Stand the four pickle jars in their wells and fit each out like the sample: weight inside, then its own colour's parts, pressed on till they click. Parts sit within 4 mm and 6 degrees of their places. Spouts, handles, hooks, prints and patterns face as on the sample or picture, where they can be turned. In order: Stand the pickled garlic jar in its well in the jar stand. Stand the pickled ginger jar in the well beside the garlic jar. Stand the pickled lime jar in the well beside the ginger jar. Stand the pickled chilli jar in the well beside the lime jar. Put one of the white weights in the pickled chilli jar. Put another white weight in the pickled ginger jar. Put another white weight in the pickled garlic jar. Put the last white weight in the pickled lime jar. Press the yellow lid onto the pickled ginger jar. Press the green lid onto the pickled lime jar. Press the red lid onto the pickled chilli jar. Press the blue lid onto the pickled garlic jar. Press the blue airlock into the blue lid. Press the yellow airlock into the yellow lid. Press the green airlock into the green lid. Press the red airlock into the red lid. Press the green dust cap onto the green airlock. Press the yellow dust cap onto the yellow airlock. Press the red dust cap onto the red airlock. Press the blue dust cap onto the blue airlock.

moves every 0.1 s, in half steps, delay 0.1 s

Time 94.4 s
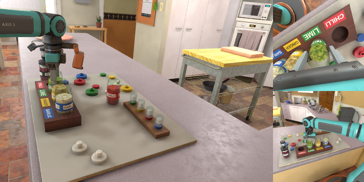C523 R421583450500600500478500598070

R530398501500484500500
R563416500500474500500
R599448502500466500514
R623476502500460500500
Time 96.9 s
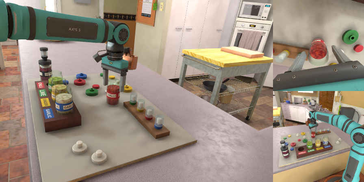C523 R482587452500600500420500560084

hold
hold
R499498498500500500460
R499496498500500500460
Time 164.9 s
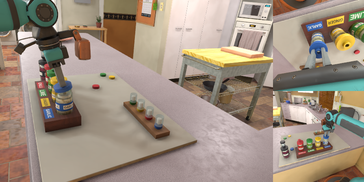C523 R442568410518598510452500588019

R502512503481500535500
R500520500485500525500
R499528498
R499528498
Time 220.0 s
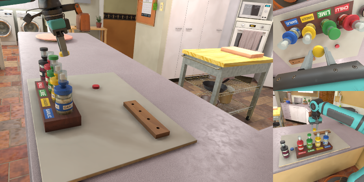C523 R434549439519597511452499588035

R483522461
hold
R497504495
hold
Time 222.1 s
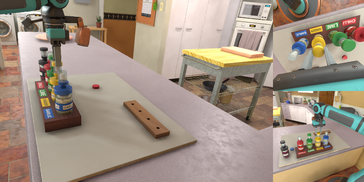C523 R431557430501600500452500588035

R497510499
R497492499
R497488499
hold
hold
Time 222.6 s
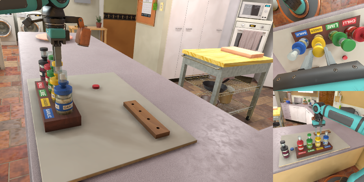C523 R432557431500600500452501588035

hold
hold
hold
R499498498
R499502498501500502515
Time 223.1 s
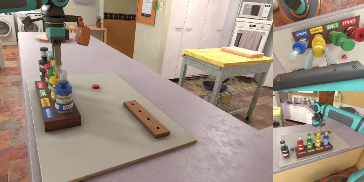C523 R431556430501600500452501588035

R499504498
hold
hold
R497494499
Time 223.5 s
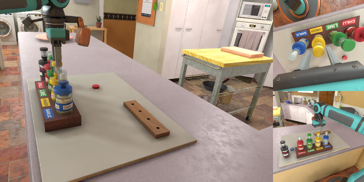C523 R431557430500600500452500588050

R498472501
R502450506
R510448529
R520466554500500500508
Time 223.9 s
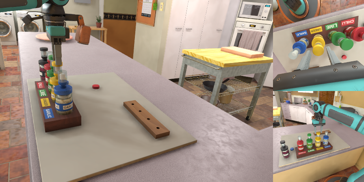C523 R432554431500600500452500588050

R532504585
R540534604
R544556613
R544566613
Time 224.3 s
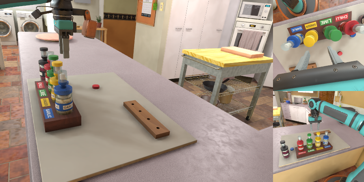C523 R436552442500600500452500588058

R544570613
R543572611
R544572613
R543572611
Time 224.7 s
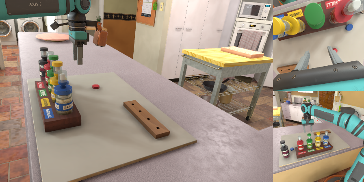C523 R444563461500600500452500588058

R543574609
R543580604
R540590596
R534596584
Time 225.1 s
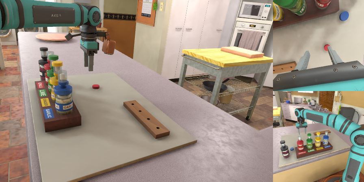C523 R451576479500600500452500588058

R524594559
R513580537
R506552515
hold
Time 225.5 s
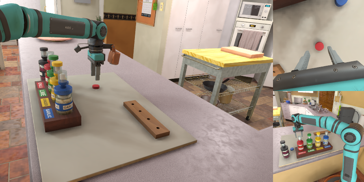C523 R456591491500600500452500588058

hold
hold
hold
R501524497
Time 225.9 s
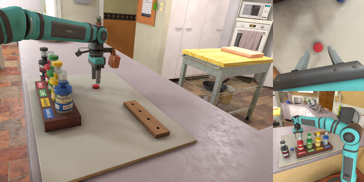C523 R456595492500600500452500588058

R502548496
R502554496
R501538497
hold
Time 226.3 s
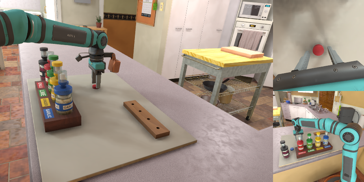C523 R457602492500600500452500588058

R498504497
hold
R499498496500500500460
R501496497500500500460
R501496497500500500460
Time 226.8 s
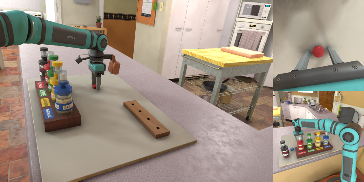C523 R456603492500600500452500588058

hold
R499498498500500500460
R498498497500500500464
R498494497
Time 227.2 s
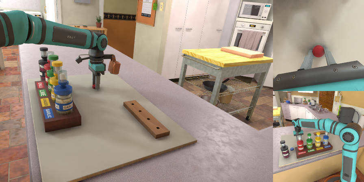C523 R457603492500600500452500588036

R498470497
R496442498
R488406494
R476386487
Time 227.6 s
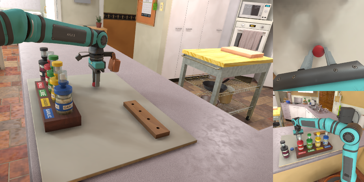C523 R456598492500600500452500588036

R460376477501500497500
R445378470504500495500
R431386463506500491500
R421396460506500488500
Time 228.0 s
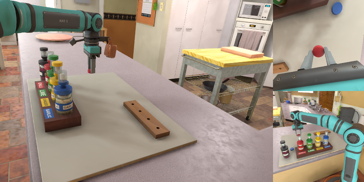C523 R450579489502600501452500588036

R412404457506500488500
R408410454506500488500
R404414452508498487500
R404416452508500487500
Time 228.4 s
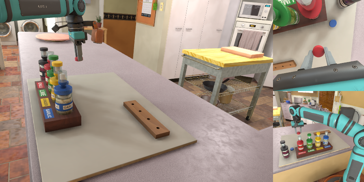C523 R436564482509600505452500588036

R403418451508500487500
R403422451508500487500
R405436451506500488500
R410458455505500489500
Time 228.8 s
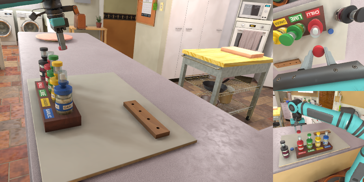C523 R420551474517598509452500588036

R432494465504500492500
R452524477
R476530487
hold
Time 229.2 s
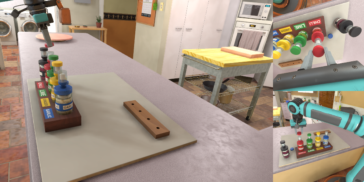C523 R409550469521597511452500588036

hold
R498500497
hold
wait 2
R500506500
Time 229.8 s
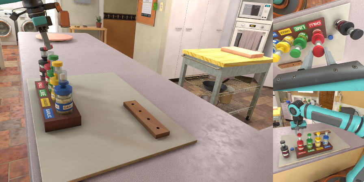C523 R409552469521597511452500588036

R501512502
R504516502
R507512503
R506508501
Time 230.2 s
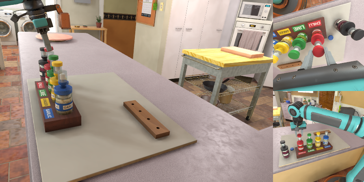C523 R409554469521597511452500588036

R506506501498500501500
R503506501494500512500
R502506499489500522500
R499506498483500531500
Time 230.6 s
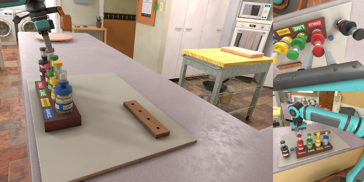C523 R410555470518598510452500588036

R498508497482500534500
R498514497485500525500
R498522497
R498526497
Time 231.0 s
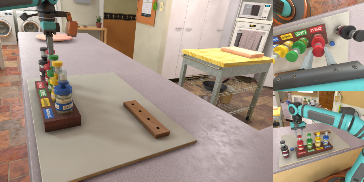C523 R410557470501600501452500588036

R499532498
R499532498
R499528498
R499512498
R499494498
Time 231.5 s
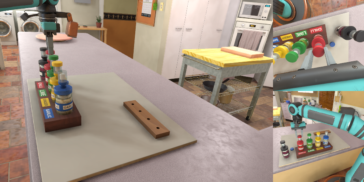C523 R410557470500600501452499588036

R499490498
R498488497500500500500
hold
R498490497
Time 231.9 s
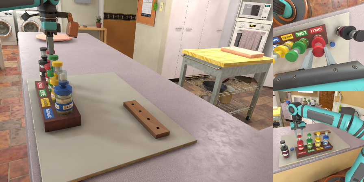C523 R410557470500600500452500588036

hold
hold
R498500497
R498504497500500500515
